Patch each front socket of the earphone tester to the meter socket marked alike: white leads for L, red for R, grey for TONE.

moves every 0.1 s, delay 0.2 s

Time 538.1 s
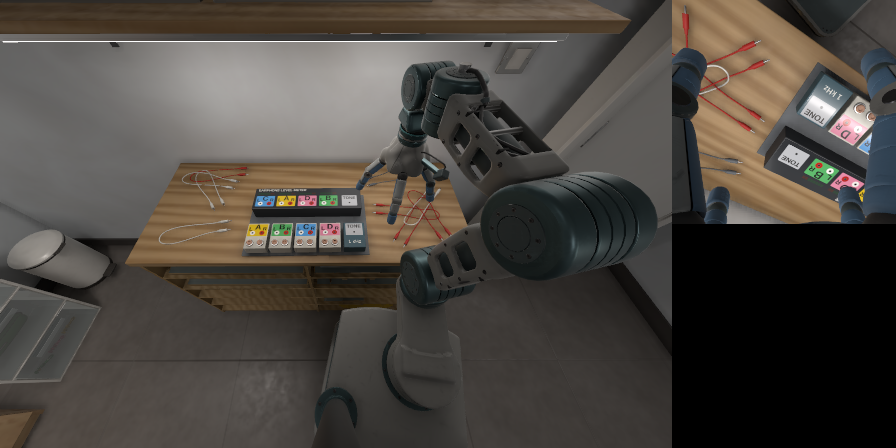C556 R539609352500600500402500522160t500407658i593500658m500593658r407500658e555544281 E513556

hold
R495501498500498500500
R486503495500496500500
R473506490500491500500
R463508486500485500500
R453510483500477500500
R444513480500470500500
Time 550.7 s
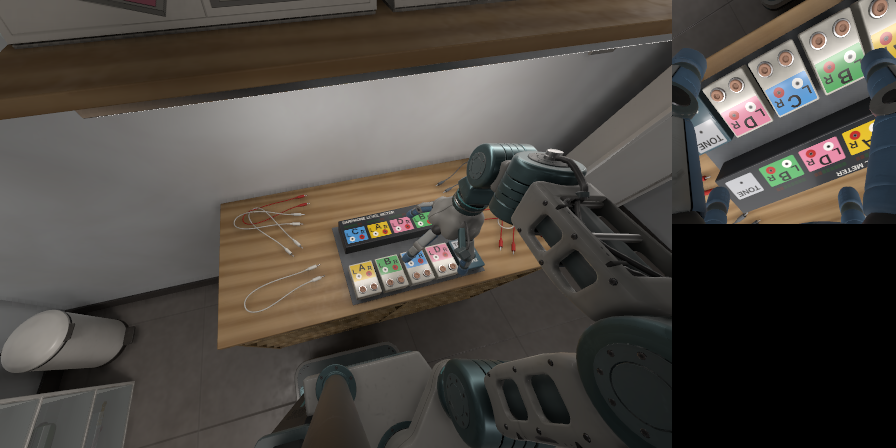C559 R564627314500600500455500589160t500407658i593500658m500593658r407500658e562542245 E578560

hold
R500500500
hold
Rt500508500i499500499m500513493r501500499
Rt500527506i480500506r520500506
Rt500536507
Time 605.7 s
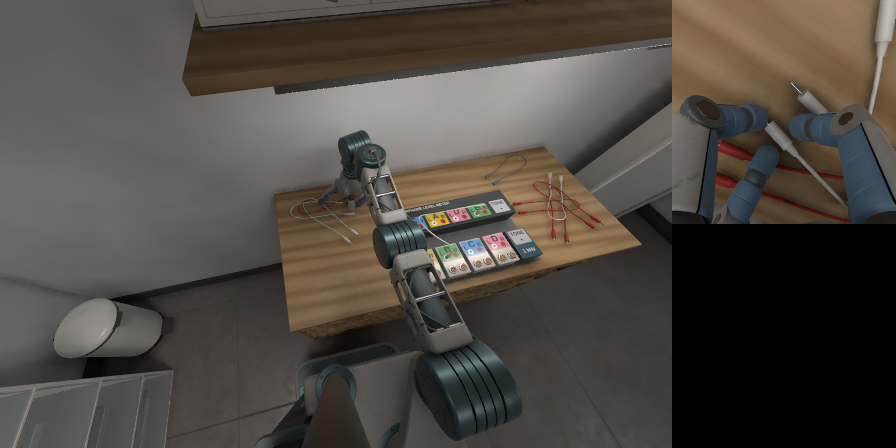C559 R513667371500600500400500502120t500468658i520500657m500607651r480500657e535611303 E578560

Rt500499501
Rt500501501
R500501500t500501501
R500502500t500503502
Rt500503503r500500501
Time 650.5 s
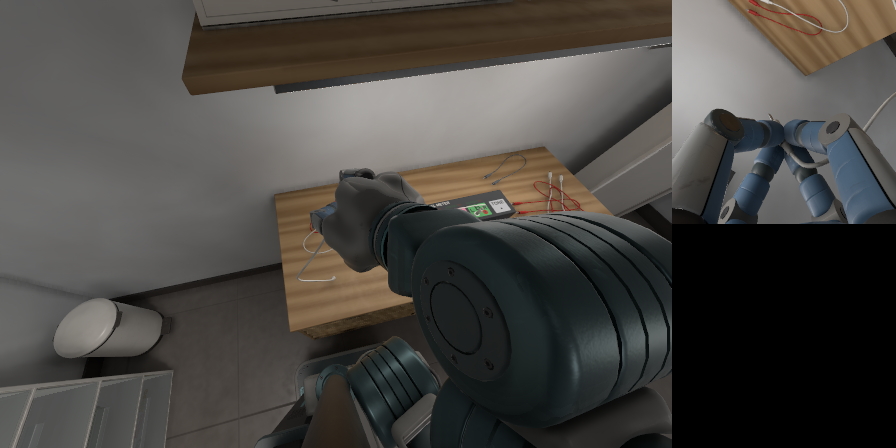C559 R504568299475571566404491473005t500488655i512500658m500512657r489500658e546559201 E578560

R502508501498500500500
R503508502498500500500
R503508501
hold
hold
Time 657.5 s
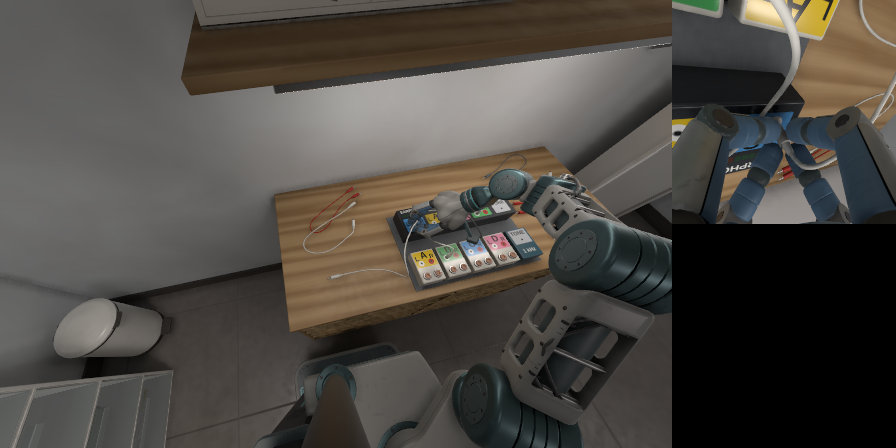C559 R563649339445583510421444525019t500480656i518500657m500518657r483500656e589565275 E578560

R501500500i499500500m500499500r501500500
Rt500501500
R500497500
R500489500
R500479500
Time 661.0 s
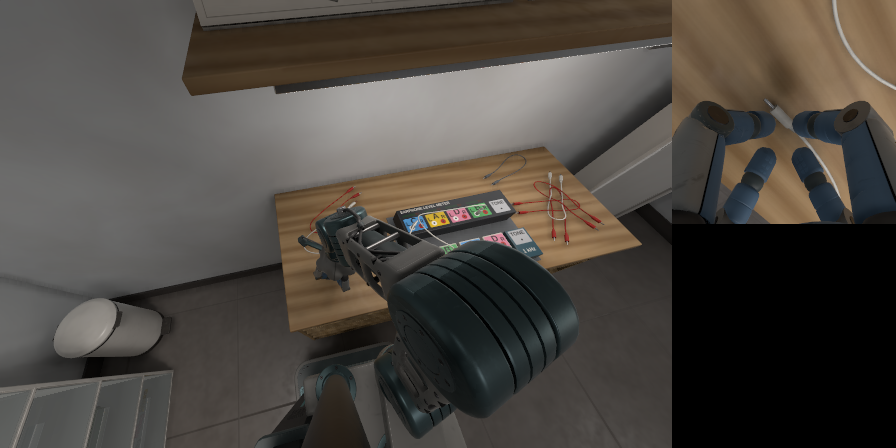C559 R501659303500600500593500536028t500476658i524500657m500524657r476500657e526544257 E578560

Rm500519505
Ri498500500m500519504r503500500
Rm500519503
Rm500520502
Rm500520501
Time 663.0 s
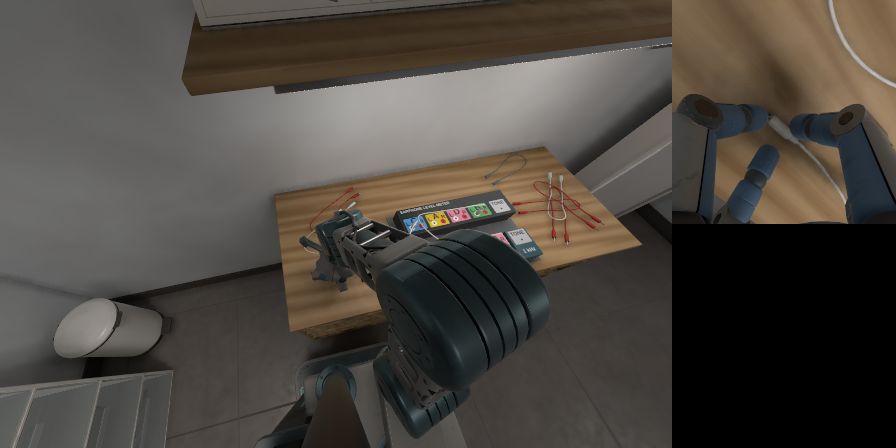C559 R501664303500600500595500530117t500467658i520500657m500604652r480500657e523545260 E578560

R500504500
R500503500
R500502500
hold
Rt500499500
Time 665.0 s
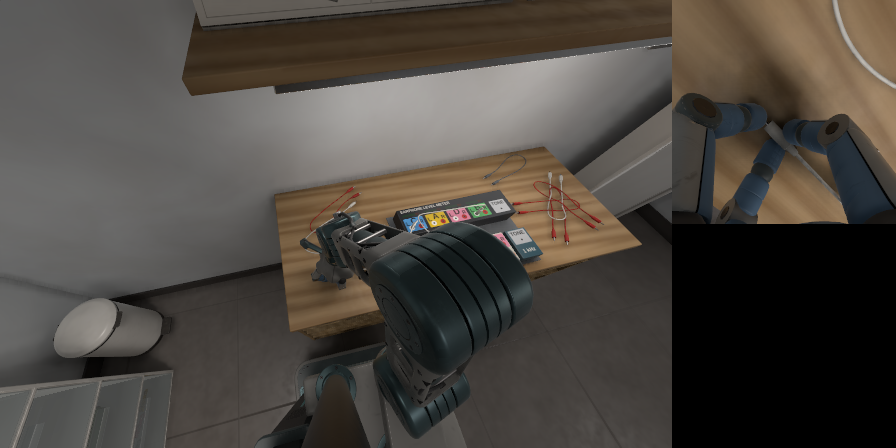C559 R501666303500600500595500530121t500467657i512500659m500607651r488500659e522546262 E578560

Ri490500494r512500493
R501500500500498500500i488500493r515500492
R501495500500494500500i484500491r517500490
R500490500500488500500i483500490
R500488500500481500500r517500490
R500491499499476500500
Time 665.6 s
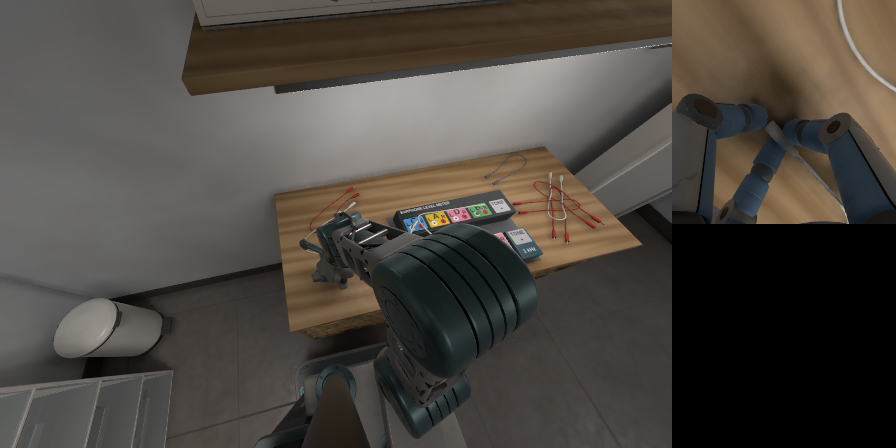C559 R501665303500600500593500536121t500467657i512500658m500607651r488500658e523546262 E578560

R500496500499475500500
R500499500500481500500
R500500500500491500500
hold
hold
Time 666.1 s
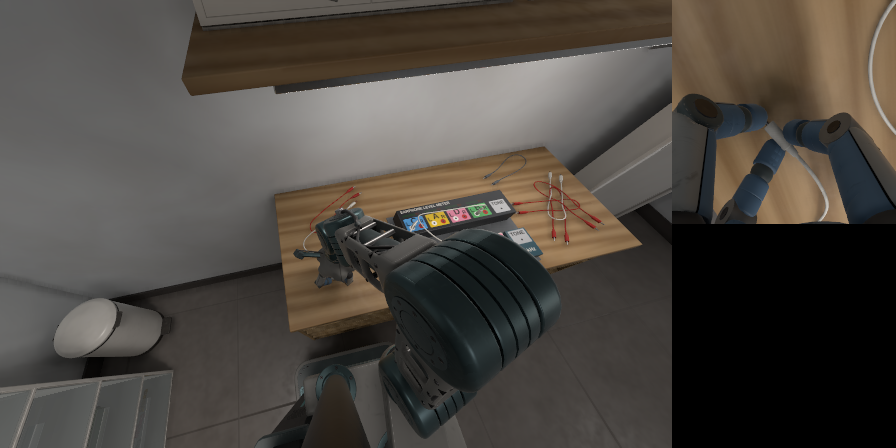C559 R501662303500600500574500567121t500467657i512500658m500607651r488500658e526545260 E578560

hold
Ri492500496m500487506r508500496
Ri488500494m500489505r512500494
Ri485500493m500481508r515500492
Rm500481507r516500492
Ri484500491m500480506r517500491
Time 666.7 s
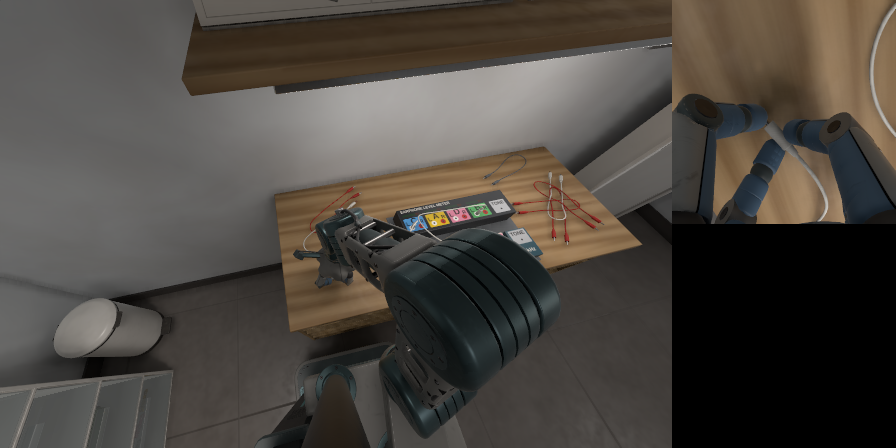C559 R501662303500600500574500567111t500467658i513500658m500597655r488500658e526545260 E578560

Ri483500490m500480505r517500490
Rm500480504
Ri483500490m500480502
Rm500480501
Rm500480500
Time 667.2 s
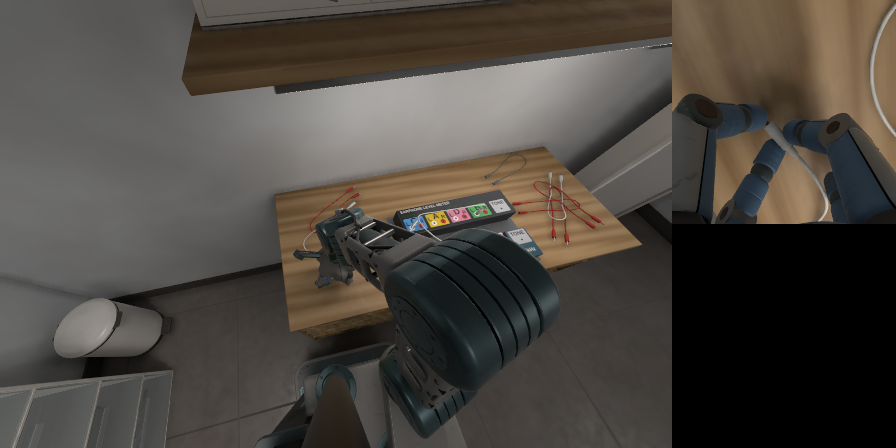C559 R501662303500600500574500567083t500467658i512500658m500569664r488500658e526545260 E578560

hold
hold
Ri492500496m500496498r508500496
Ri488500494m500481497r513500494
Ri484500492r515500493
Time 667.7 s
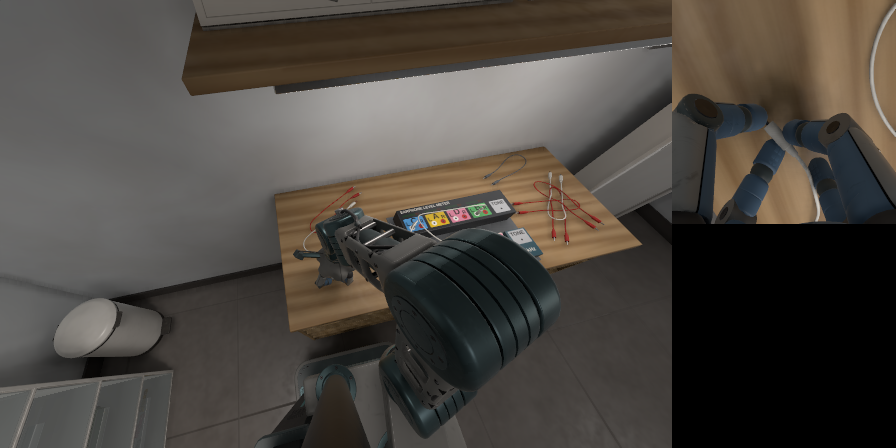C559 R501662303500600500574500567061t500467658i512500658m500547664r488500658e526545260 E578560

Ri483500490r516500492
Rm500485497r517500490
Ri483500490m500486497
Ri483500490m500486497
hold
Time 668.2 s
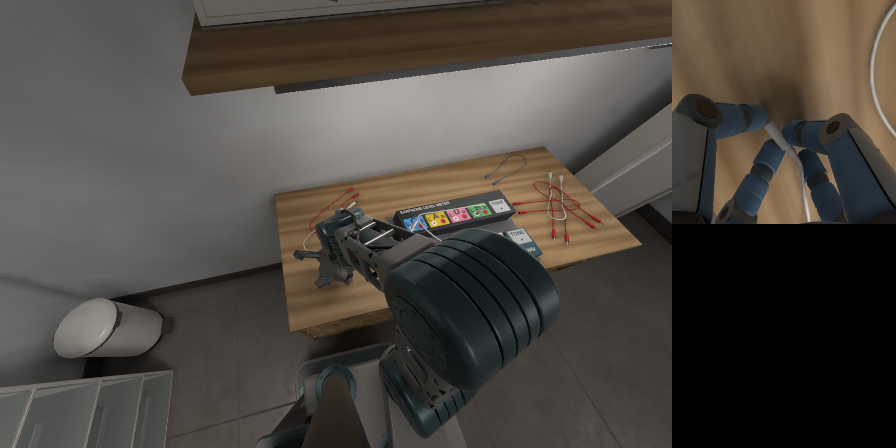C559 R501662303500600500574500567042t500467658i512500658m500528661r487500659e526545260 E578560

hold
Ri492500496m500491497r509500496
Ri488500494r513500493
Ri485500492r517500491
Ri483500491m500486495
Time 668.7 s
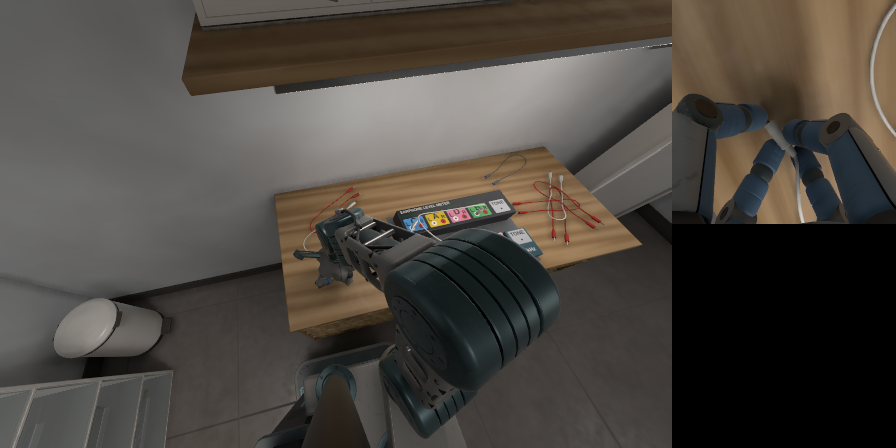C559 R501662303500600500574500567036t500467658i512500658m500522660r487500659e526545260 E578560

Ri483500490m500484493r517500490
Rr517500490
hold
Ri492500496r509500495
Ri488500494r514500493
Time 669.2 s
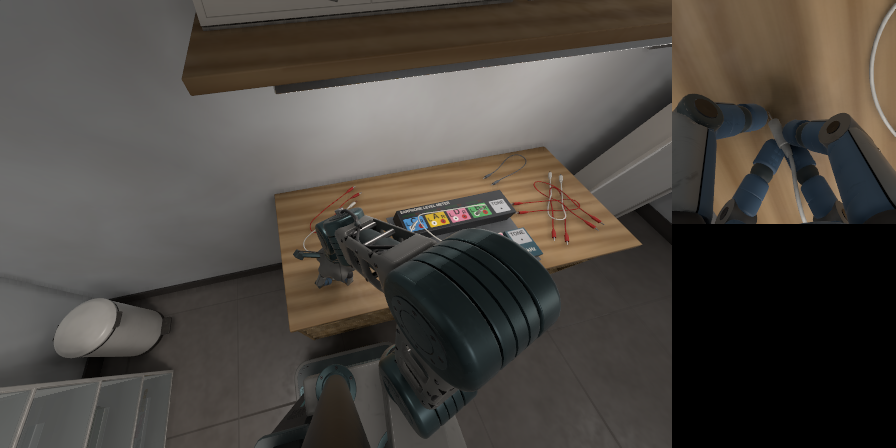C559 R501662303500600500574500567027t500467658i512500658m500513657r488500658e526545260 E578560

Ri485500492r516500491
Ri484500492r517500491
Ri484500491r517500490
Ri483500490
Rt500513502
hold
Rt500515500
Rt500510498
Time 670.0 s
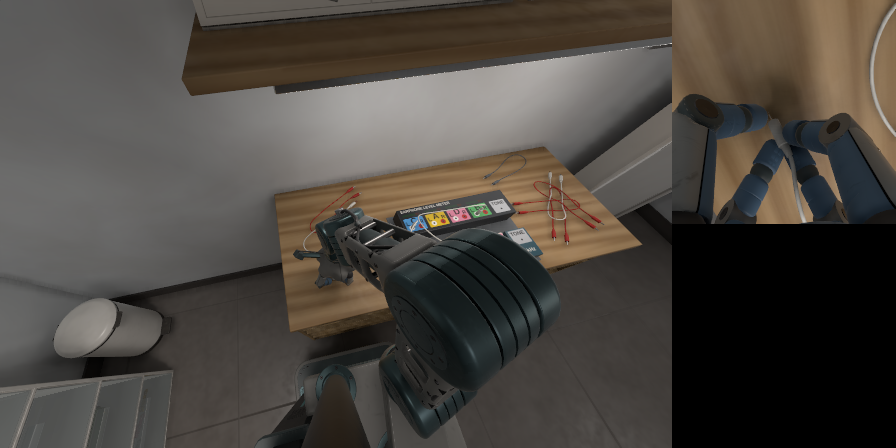C559 R501662303500600500574500567025t500469658i512500658m500513657r487500658e526545260 E578560

Rt500508498
Rt500511496
hold
hold
Rt500506497i493500497r509500496
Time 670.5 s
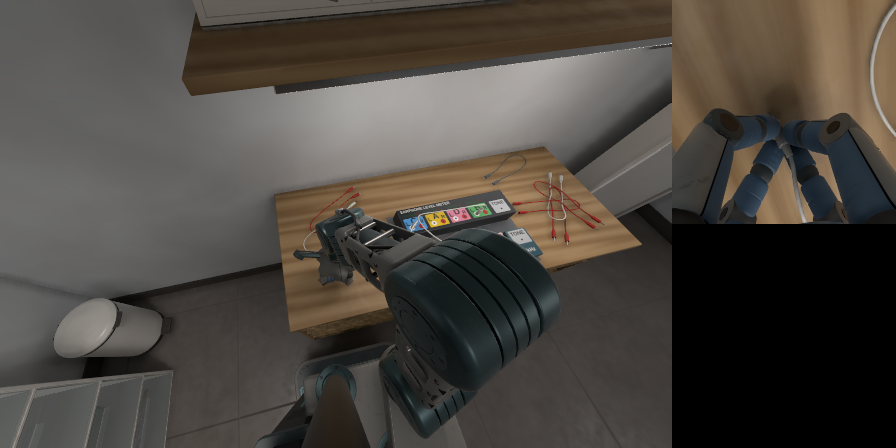C559 R501662303500600500574500567012t500482659i512500658m500513657r487500658e526545260 E578560

Rt500509495i489500495r513500494
Rt500511493i485500493r514500493
Rt500514492i484500492r515500492
Rt500515492i483500491r517500491
Rt500504498i490500495m500492496r510500495
Rt500515491i473500482m500475484r527500482
Rt500526483i459500467m500461470r541500467
Rt500530479i455500460m500457463r545500460
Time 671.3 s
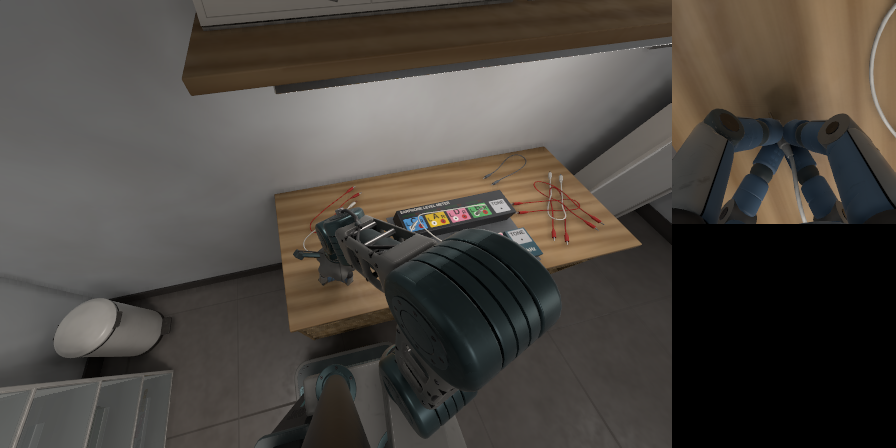C559 R501662303500600500574500567010t500485657i512500658m500514658r487500658e526545260 E578560

hold
Rt500528480m500459464
hold
R501498500
R501495500
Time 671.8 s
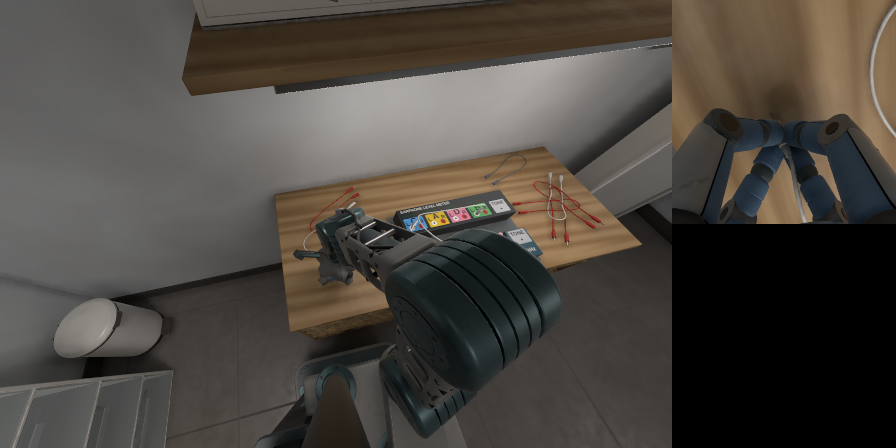C559 R501662303500600499574501567006t500487656i511500658m500512657r488500658e526545260 E578560

R500490500
R499486500
R500484500
R500484500
R500484499
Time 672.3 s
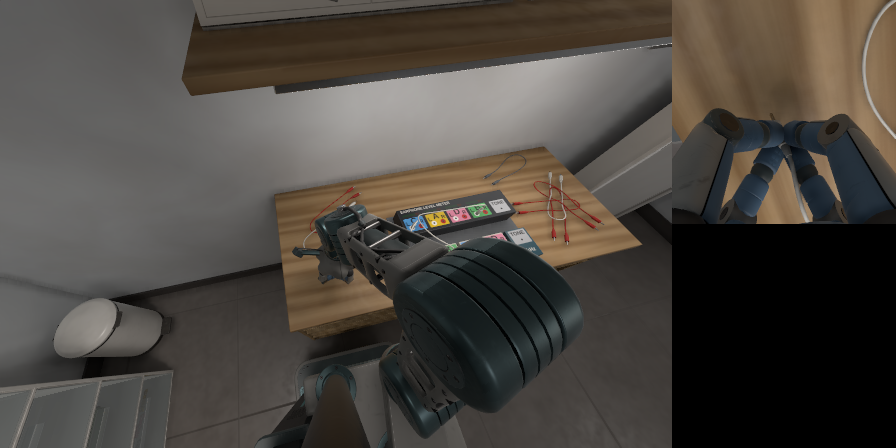C559 R501657303500600500574500567005t500488655i511500658m500512657r488500658e527544257 E578560

R500485499
R500491500
hold
R500500500
hold
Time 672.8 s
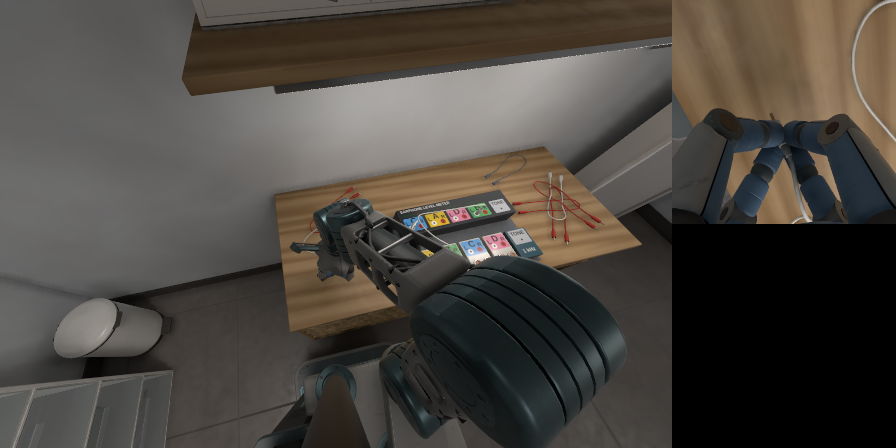C559 R501651303500600500574500567005t500488655i511500658m500512657r488500658e530543253 E578560

hold
hold
R510496501501497501500
R521491503502494501500
R533485505503490502500
R539482506503486503500
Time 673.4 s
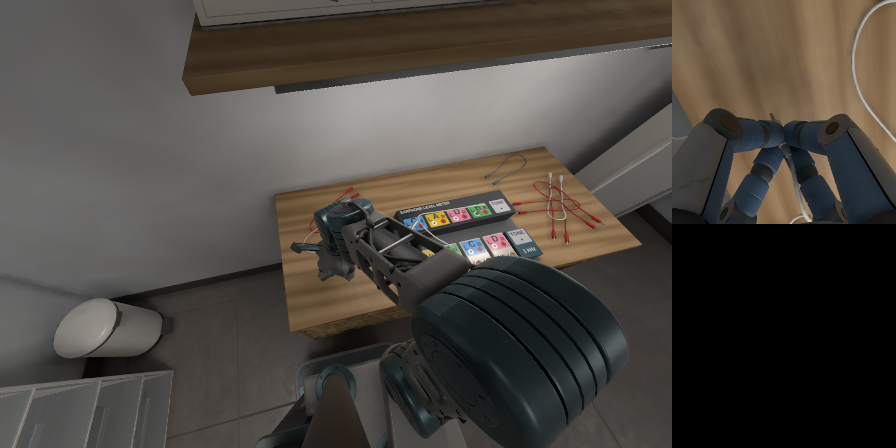C559 R502650303500600500573500569005t500488655i511500658m500512657r488500658e531543252 E578560

R545481506504482504500
R548480506505480504500
R548479506507478504500
R548479507508476504500
R549480507509474504500
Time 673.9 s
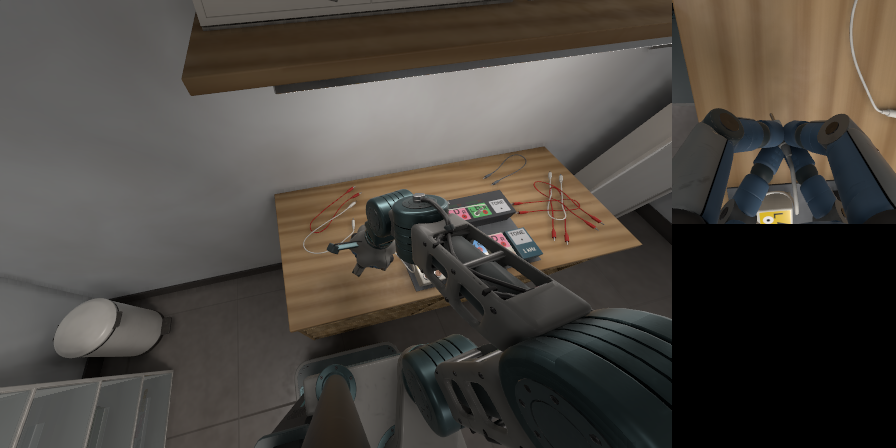C559 R523641306493600506552498585005t500488655i511500658m500512657r488500658e547542242 E578560

R550482507510473503500
R551486507511472502500
R551491507512472502500
R552495507513473502500
R553498507513473501500
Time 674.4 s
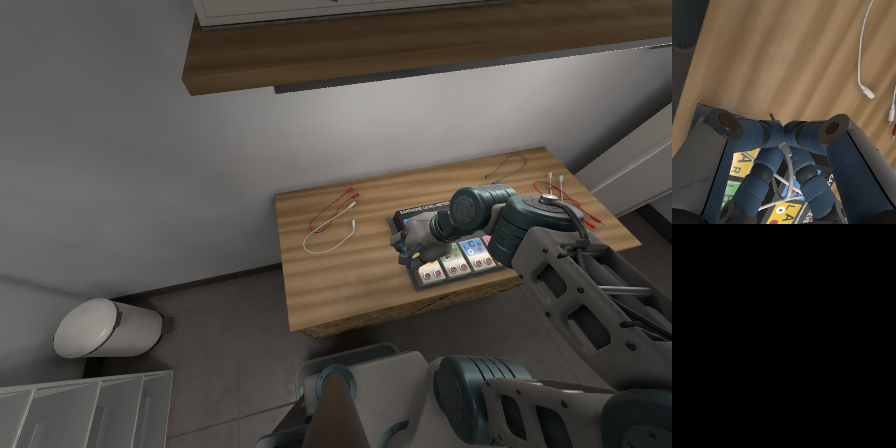C559 R548631310481597517508484598005t500488655i511500658m500512657r488500658e561542233 E578560

R553500507514474500500
R552501508514475500500
R552501507514477499500
R553501507514478499500
R553501507514480498500
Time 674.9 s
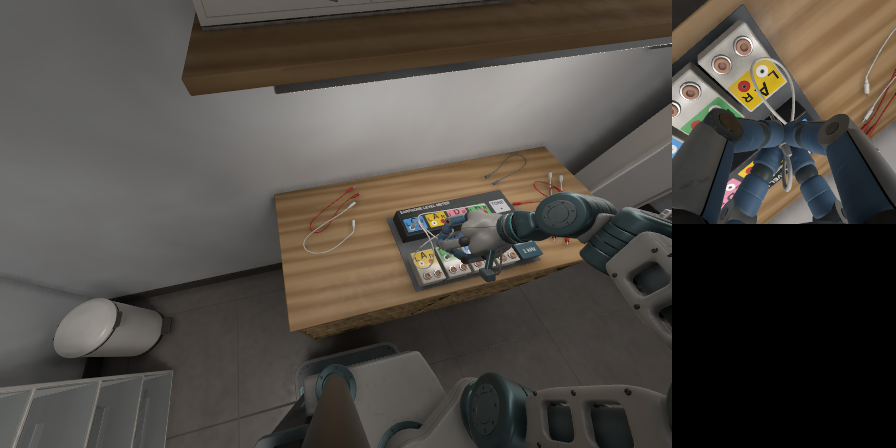C559 R575630314469591528463461585005t500488655i511500658m500512657r488500658e576543236 E578560

R552504507513482498500
R546514507511485498500
R537525506509488499500
R522531504506493499500
R509532501503497499500
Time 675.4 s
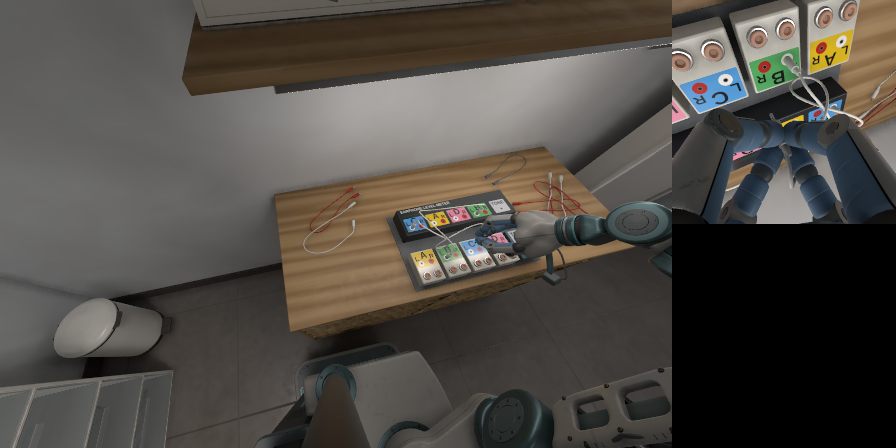C559 R602632318460585535437447556005t500488655i511500658m500512657r488500658e597550242 E578560

R500527500
R500520500
R500511499
hold
hold
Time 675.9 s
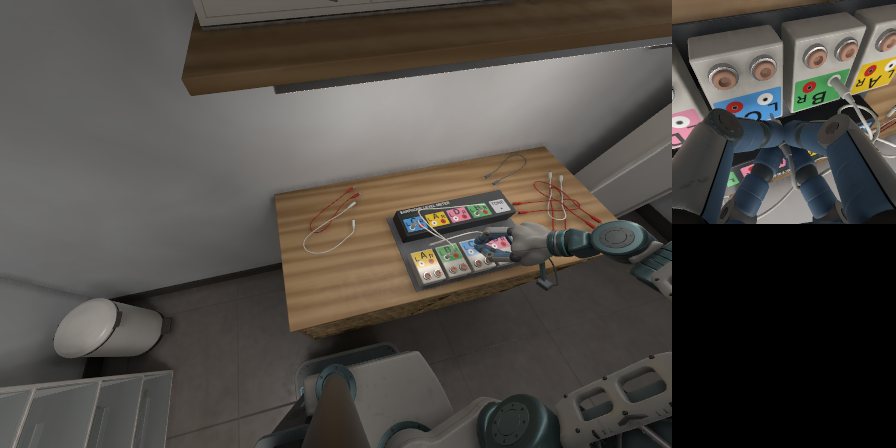C559 R608647319458583537432444548005t500488655i511500658m500512657r488500658e605556247 E578560

hold
hold
hold
R499502501
R499504501
R499505500
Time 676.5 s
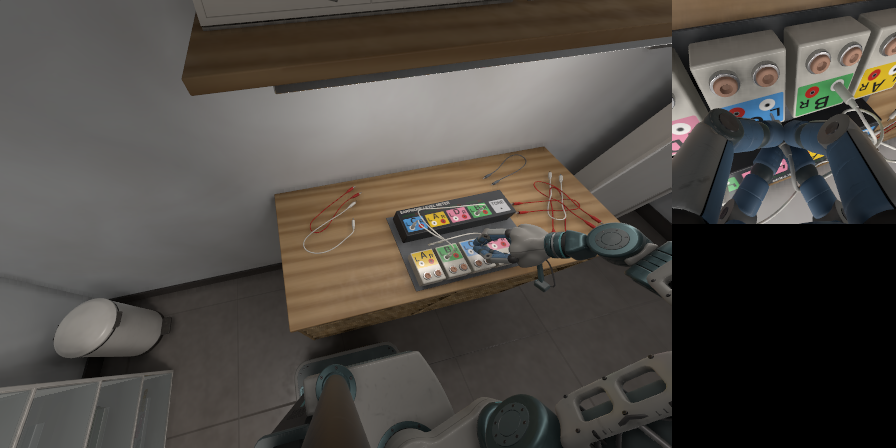C559 R608648319458583537432444548005t500488655i511500658m500512657r488500658e605556247 E578560

R500504500
R500504500
R500505500
R500505500
R501505500
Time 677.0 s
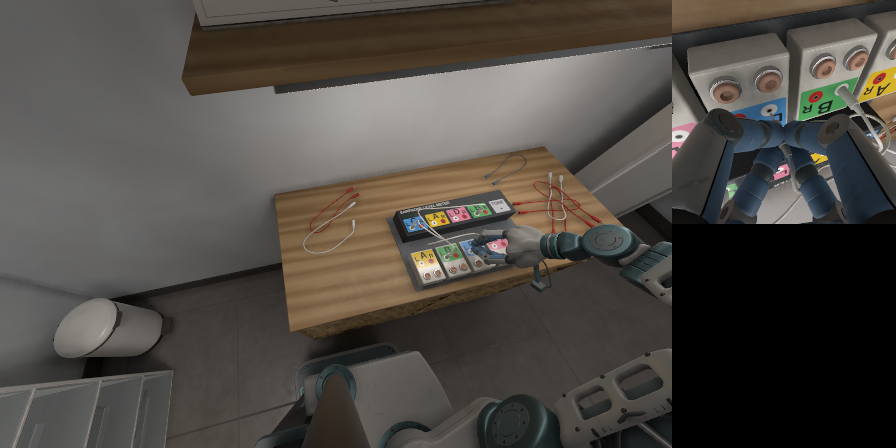C559 R607651319458583537432444548005t500488655i511500658m500512657r488500658e606557248 E578560

R500508500
R500510500
R500512500
R500514500
R500516500
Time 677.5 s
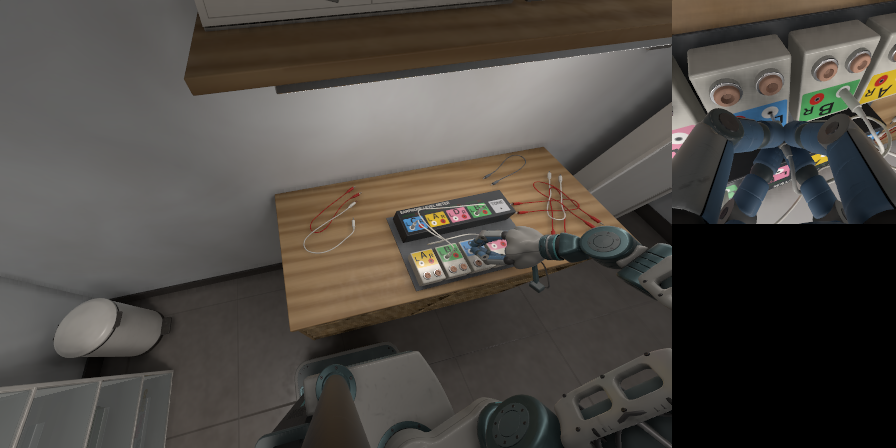C559 R608651320458583538432444547005t500488655i511500658m500512657r488500658e606558248 E578560

R500518501
R501502502500500500500
R500501502498500500500
R499502502
hold
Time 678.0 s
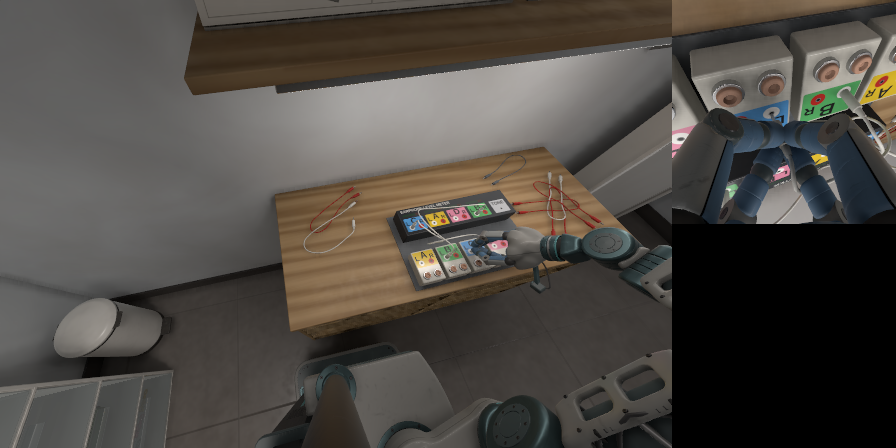C559 R608651319458582538432444547005t500488654i511500658m500512657r488500658e607558247 E578560

hold
hold
R499499500499501500500
R499497500
R499497500499500498500
R499498499499500497500
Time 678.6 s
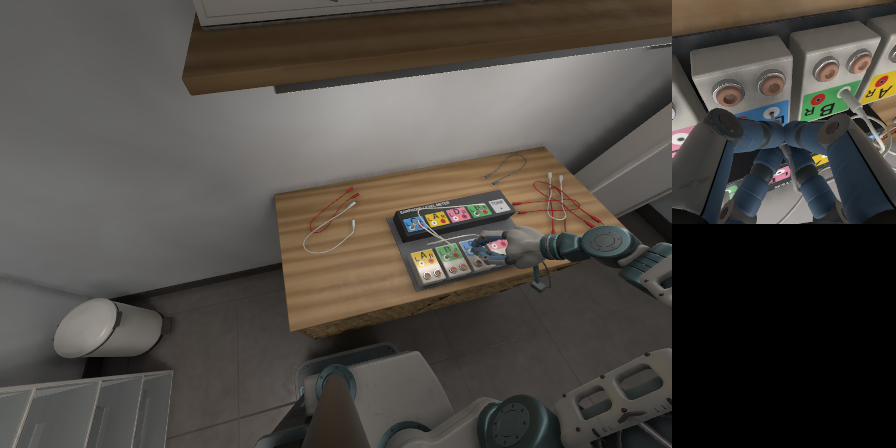C559 R608651319458583537432445548005t500488655i511500658m500512656r488500658e606557248 E578560

R499499500499500498500
hold
hold
hold
hold
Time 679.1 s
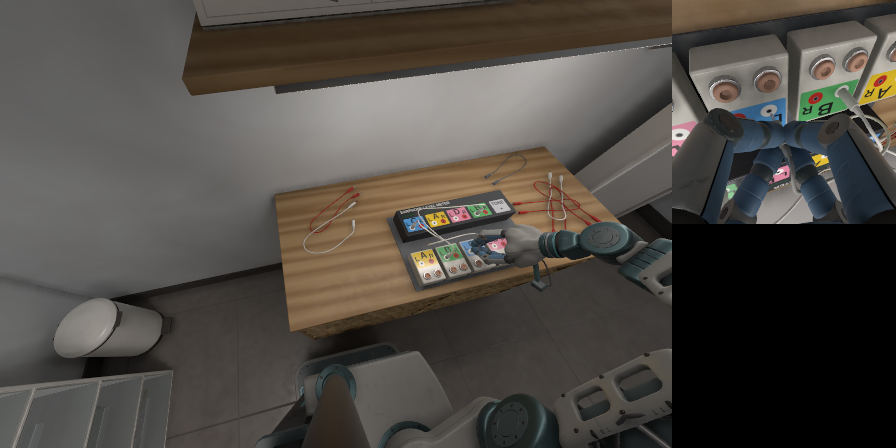C559 R607650319461585536431447549005t500488654i511500658m500512656r488500658e604556248 E578560

R501501499
R502501499500499499500
R502503499
R501504499
R500506499501500500500
R500507500
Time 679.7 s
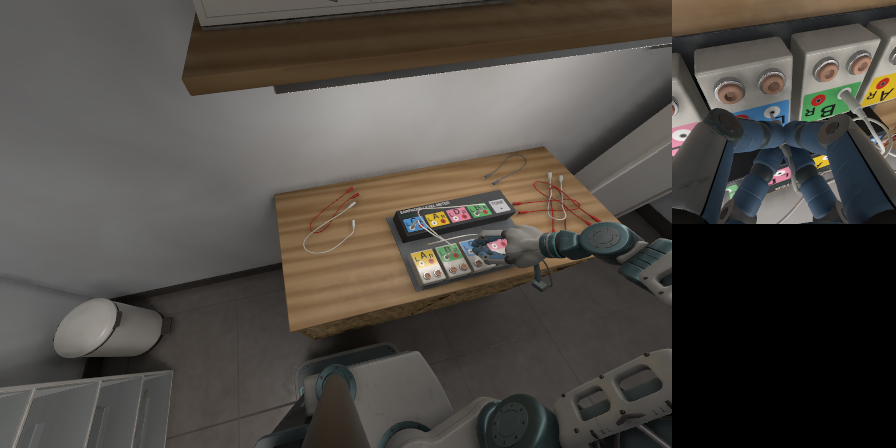C559 R608651319461585535430448549005t500488654i511500658m500512656r488500658e604556248 E578560

R500508500
R501507500
R501507500
R501509500
R501510500
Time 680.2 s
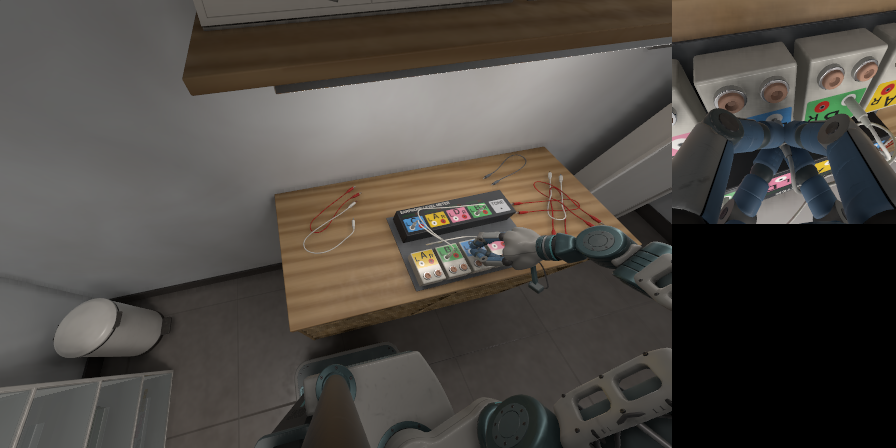C559 R608653319461585536430447548005t500488654i511500658m500512657r488500658e605557248 E578560

R500511500
R501510500
hold
R501508500
R501506500
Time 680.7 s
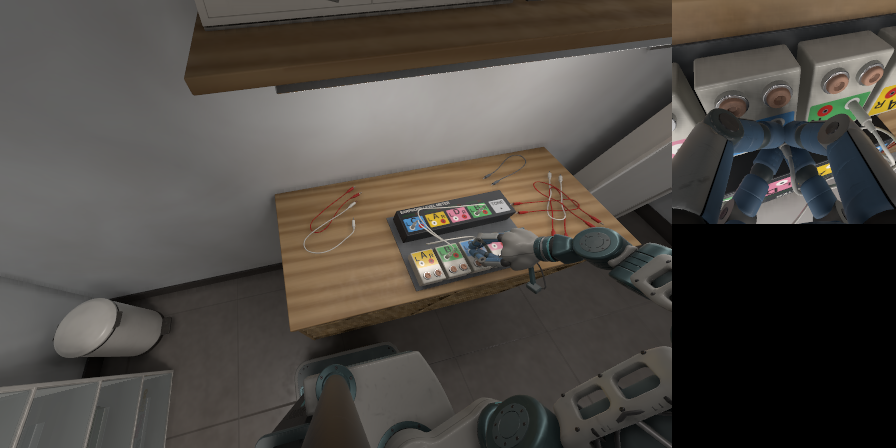C559 R608655319461584537430447547005t500489654i511500658m500512657r488500658e606558249 E578560

R501504499
R501502499
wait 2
R500501500t500525483i457500462m500460465r543500462
Rt500516490i469500476m500471478r531500476
R500500500t500500499i494500493m500494494r507500493
R500498500t500489502i511500499m500510500r490500499
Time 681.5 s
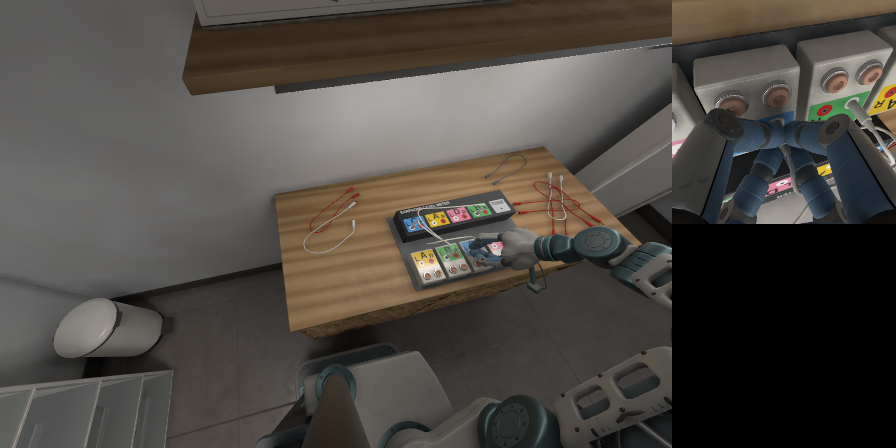C559 R608654319461585536430447548005t500488654i511500658m500512656r488500658e605557249 E578560

R501490499t500488503i513500500m500512501r488500500
R501480499500500500500t500488504i514500501m500513502r487500501
R500468500t500495502i507500501m500507502r493500501
R498460502500499500500t500500501i502500500m500502500r498500500
R491457505500497498500t500502499i499500500m500499500r501500500
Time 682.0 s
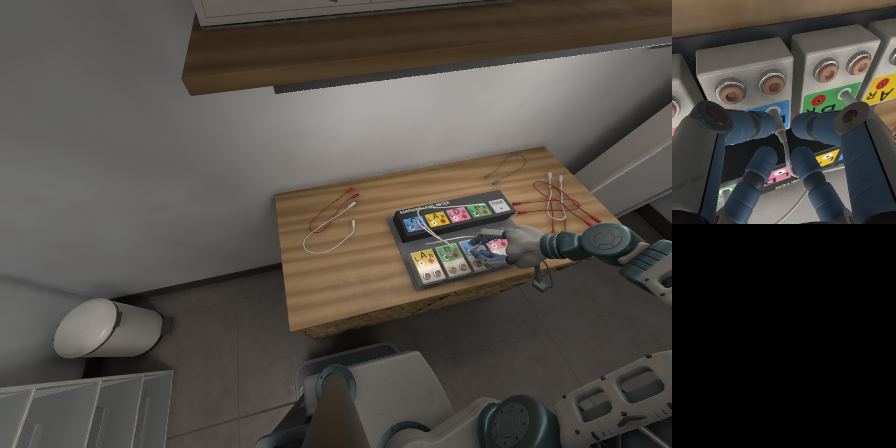C559 R608649319461585536430447548030t500475658i524500657m500524657r476500657e604556247 E578560

R482460510501494496500
R467473518501490493500
R456488525501487491500
R450497528501485490500
R449500528501483489500
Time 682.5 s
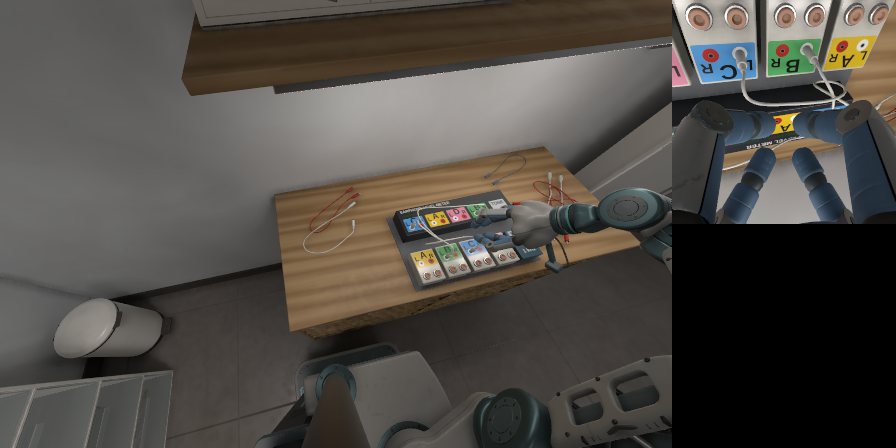C559 R598630324464587533421453540028t500477657i524500657m500524657r476500657e595550245 E578560

R450500527501482489500
R449500528501481488500
R450500528500480488500
R449499528499479488500
R450499528499478488500
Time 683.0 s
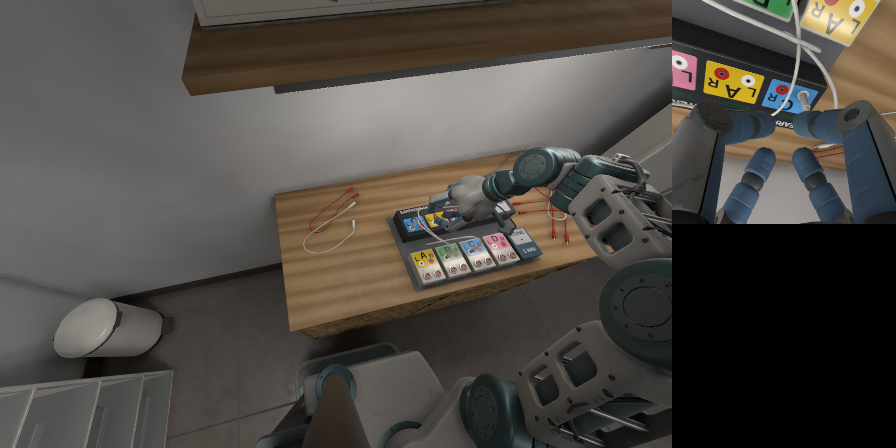C559 R572630339473593524405470511028t500477657i524500657m500524657r476500657e580549256 E578560

R450500528499477489500
R449502528498477490500
R450505528498478490500
R451511527498479490500
R453518525497480491500
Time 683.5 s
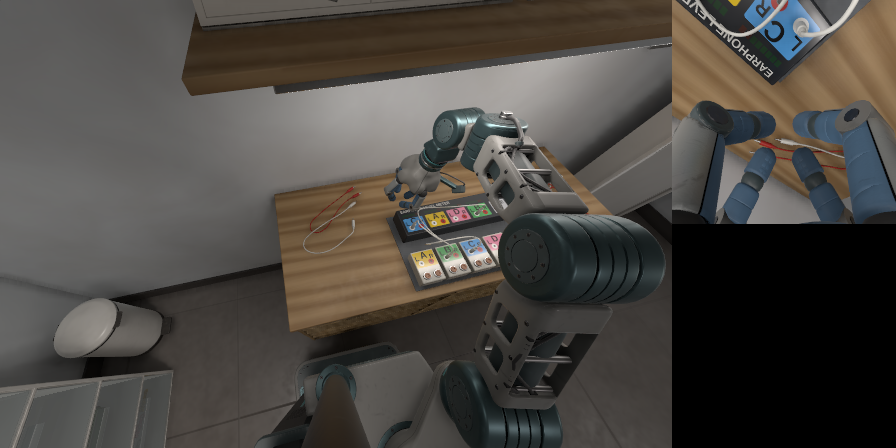C559 R546631353485598512405489472028t500477657i524500657m500524657r476500657e564555273 E578560

R455525525497481493500
R458530524497483494500
R463533521497485495500
R469534517497488496500
R479532512498491497500
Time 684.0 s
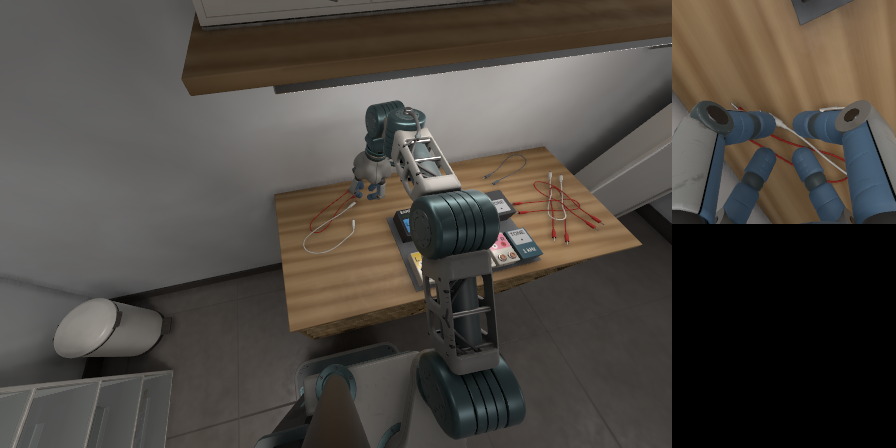C559 R522643366496600502419498441028t500477657i524500657m500524657r476500657e543570293 E578560

R488529507500494498500
R496523503
R499518501
R501510500
hold
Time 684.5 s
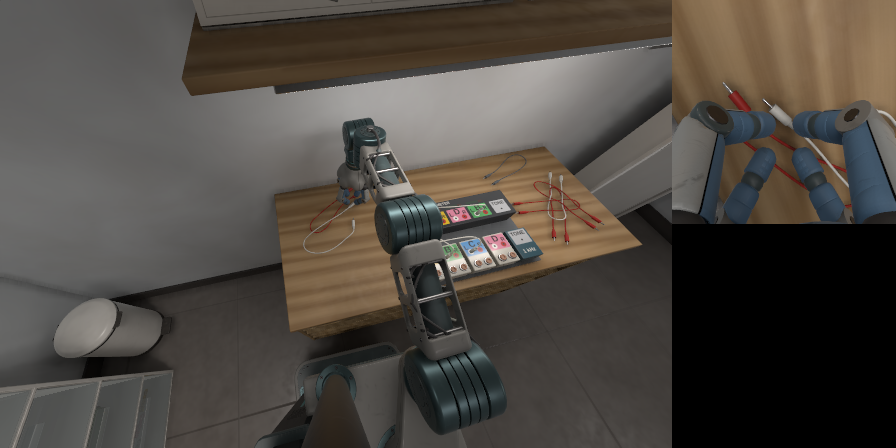C559 R515657371500600499427499432028t500477657i524500657m500524657r476500657e532585301 E578560

hold
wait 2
Rt500491500i496500500m500509499r504500500
Rm500518504
Rm500519504
Rm500519503
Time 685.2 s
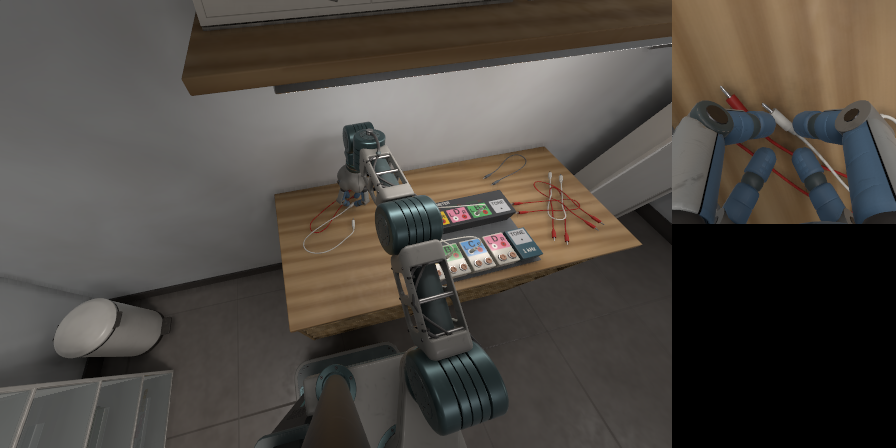C559 R515659371500600500427500432031t500475657i523500657m500525657r477500657e532585301 E578560

Rm500520502
Rm500520501
Rm500520500
Rm500520498
Rm500520497
